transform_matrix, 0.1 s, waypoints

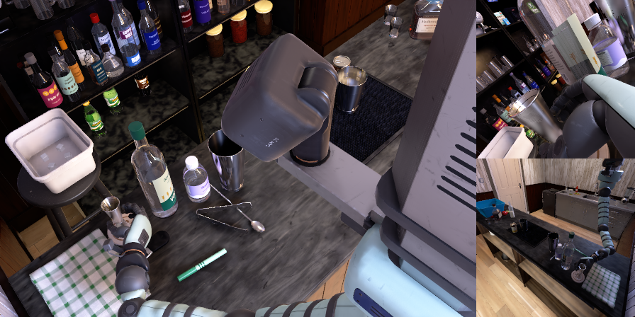R 712 140 78, 93 13 -34, 14 -99 0, 40, tips 15 19 124, 23 75 125, 5 74 125, -13 75 121, -34 75 109. Base. Camera -27 291 1088, 50 -39 -77, -68 -73 -8
matrix: 0.337 0.137 0.932 0.712 0.046 -0.991 0.129 0.140 0.941 0.000 -0.340 0.078; gripper: 0.040; thumb: 0.015 0.019 0.124; index: 0.023 0.075 0.125; middle: 0.005 0.074 0.125; ring: -0.013 0.075 0.121; little: -0.034 0.075 0.109
base: 0.000 0.000 0.000

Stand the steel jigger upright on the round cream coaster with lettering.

matrix: 0.337 0.136 0.932 0.703 0.046 -0.991 0.129 0.139 0.941 0.000 -0.340 0.079; gripper: 0.044; thumb: 0.015 0.017 0.124; index: 0.023 0.076 0.125; middle: 0.005 0.077 0.125; ring: -0.013 0.077 0.121; little: -0.034 0.077 0.109
